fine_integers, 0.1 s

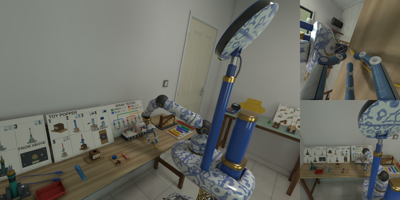R 372 116 46, -80 24 -55, 53 -15 -84, 22, tips 0 -19 147, 16 10 147, -17 9 147. Base. Camera -319 972 711, 66 -70 -29, -70 -71 13
37232,11594,4607,-17984,-13444,7266,2181,0,-1864,14676,1615,951,14667,-1688,939,14658,0,0,0

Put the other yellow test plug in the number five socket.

35677,12000,2781,-17959,-13503,7292,2193,0,-1863,14680,1603,953,14671,-1684,930,14662,-9,-3,0
